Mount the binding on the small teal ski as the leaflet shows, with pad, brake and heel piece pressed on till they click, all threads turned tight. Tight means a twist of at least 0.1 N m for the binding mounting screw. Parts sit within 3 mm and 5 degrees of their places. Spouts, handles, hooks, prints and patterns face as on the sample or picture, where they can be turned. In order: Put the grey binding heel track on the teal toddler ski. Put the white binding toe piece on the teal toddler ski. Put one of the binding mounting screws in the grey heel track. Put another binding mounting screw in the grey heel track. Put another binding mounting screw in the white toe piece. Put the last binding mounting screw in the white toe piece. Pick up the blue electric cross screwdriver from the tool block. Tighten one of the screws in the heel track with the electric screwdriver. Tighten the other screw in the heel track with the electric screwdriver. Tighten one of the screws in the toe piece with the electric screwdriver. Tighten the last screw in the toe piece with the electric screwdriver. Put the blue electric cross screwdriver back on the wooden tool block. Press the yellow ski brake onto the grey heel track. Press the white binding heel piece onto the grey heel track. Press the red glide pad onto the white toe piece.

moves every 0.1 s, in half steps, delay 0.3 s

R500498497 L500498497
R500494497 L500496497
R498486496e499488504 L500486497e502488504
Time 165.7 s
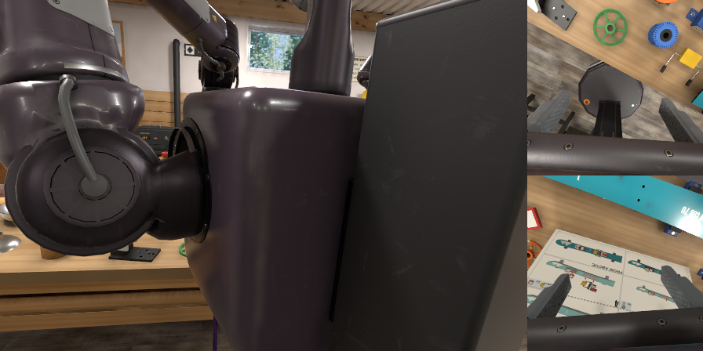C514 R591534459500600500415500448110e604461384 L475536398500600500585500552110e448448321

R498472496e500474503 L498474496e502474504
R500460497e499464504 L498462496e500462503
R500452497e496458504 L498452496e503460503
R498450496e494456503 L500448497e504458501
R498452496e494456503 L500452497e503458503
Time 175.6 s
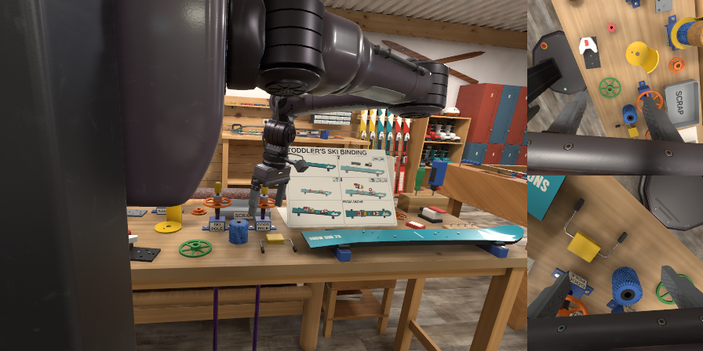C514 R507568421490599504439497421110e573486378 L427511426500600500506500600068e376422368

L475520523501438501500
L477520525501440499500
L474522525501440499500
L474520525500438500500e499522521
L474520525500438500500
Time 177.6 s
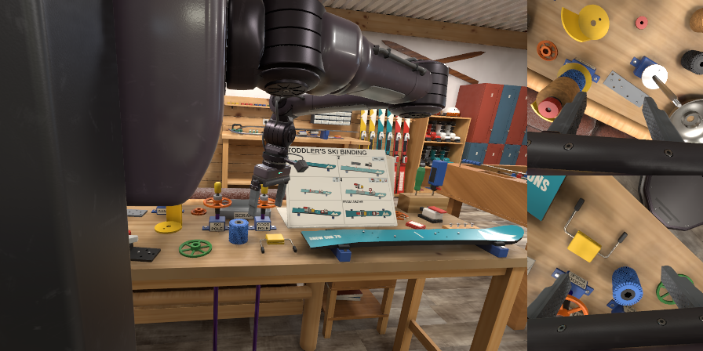C514 R507568421490599504439497421110e573486378 L400535457500600500427500431068e371450389

L475546523500440500500
L475560523501440501500
L477580522501444501500
L481596518501452499500
L488604510501468499500
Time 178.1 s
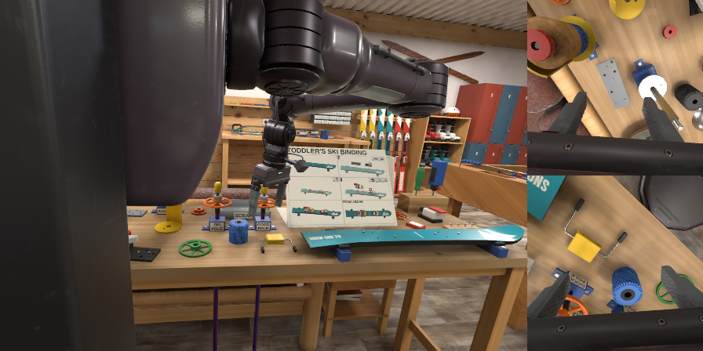C514 R507568421490599504439497421110e573486378 L394545464500600500472500404068e373462394

L492604503501484501500
L497600497
L498592496
L500570497501500499500
L498544496
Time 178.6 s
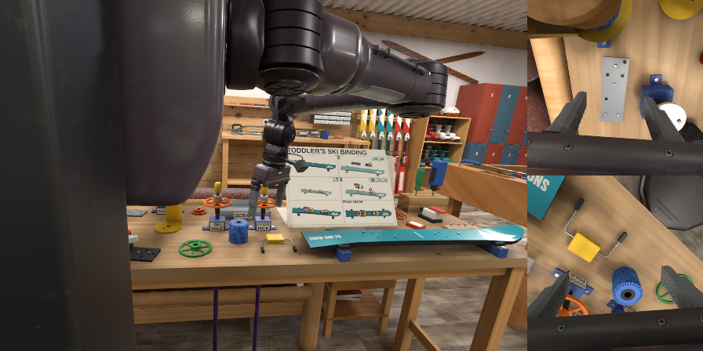C514 R507568421490599504439497421110e573486377 L391575468500600500504500400068e378480398

L498520496
hold
hold
hold
hold
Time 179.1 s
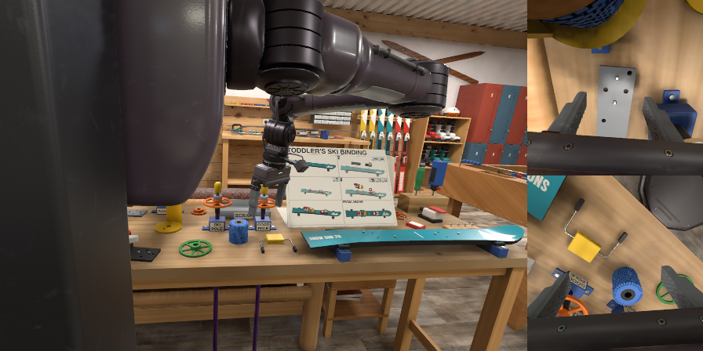C514 R507568421490599504439497421110e573486377 L391586468500600500504500400068e382488398

hold
L497496492
L495496490
L497496492
hold
hold
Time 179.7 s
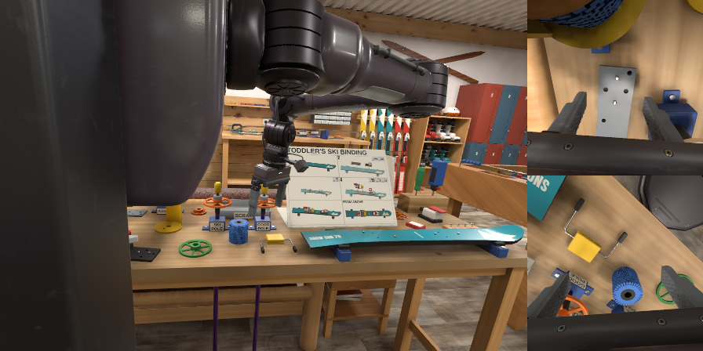C514 R507568421490599504439497421110e573486377 L391586468500600500504500400068e381488398

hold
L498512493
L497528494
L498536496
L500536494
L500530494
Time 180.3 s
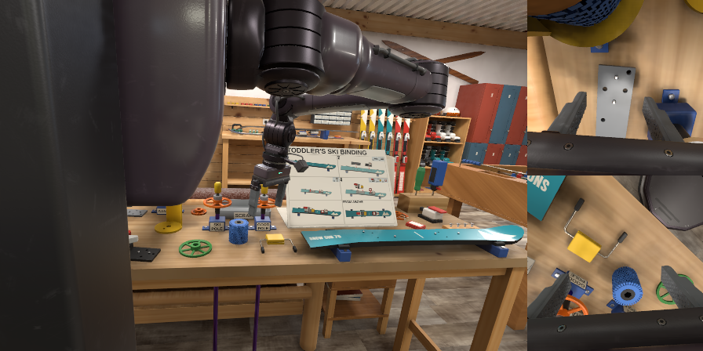C514 R507568421490599504439497421110e573486377 L391588467500600500504500400068e382490398

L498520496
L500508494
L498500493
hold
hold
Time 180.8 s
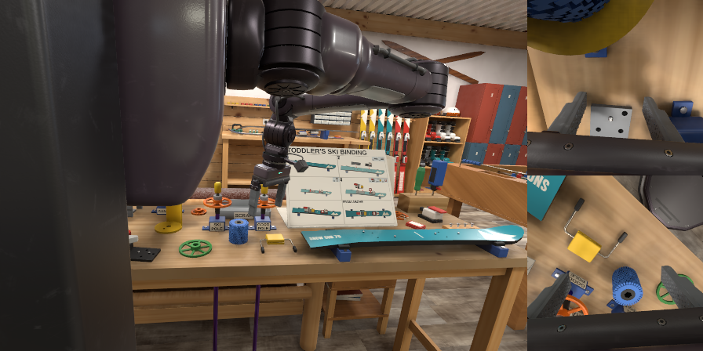C514 R507568421490599504439497421110e573486377 L391596468500600500504500400068e387496398

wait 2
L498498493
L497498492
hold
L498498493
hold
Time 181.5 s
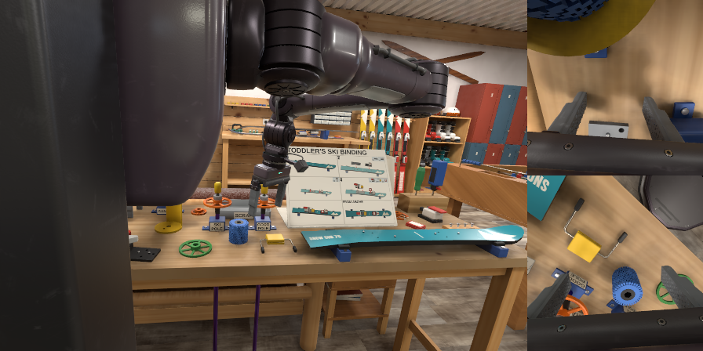C514 R507568421490599504439497421110e573486378 L391596468500600500504500400068e387496398

hold
L498488493499500501500
L498476493
L498462493
L498456493
L498462493
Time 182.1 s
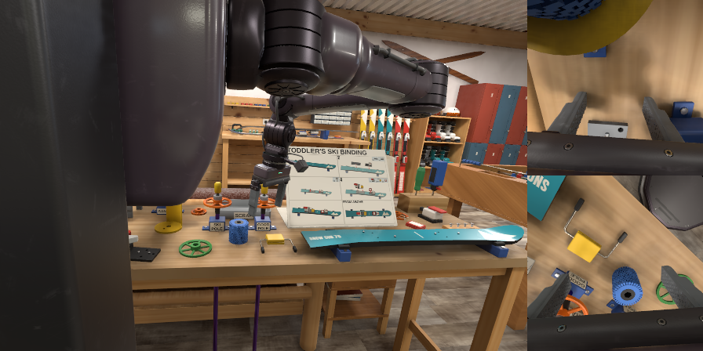C514 R507568421490599504439497421110e573486378 L391594468500600500504500400068e387494398

L498474493
R499498499
L498496493
hold
hold
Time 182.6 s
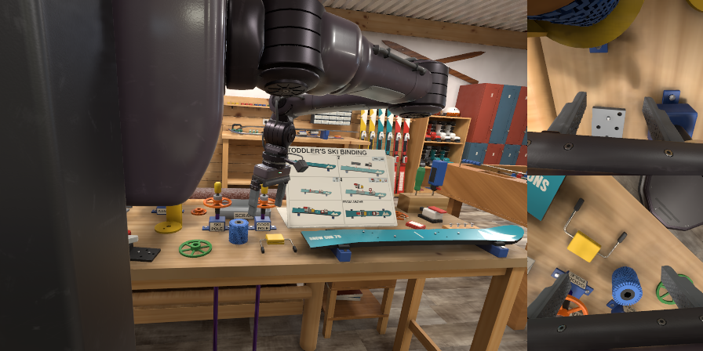C514 R507568421490599504439497421110e573486378 L391586467500600500504500400068e382488398

L498482496
L498464496
L498442496
L496426493
L480418495e484448496
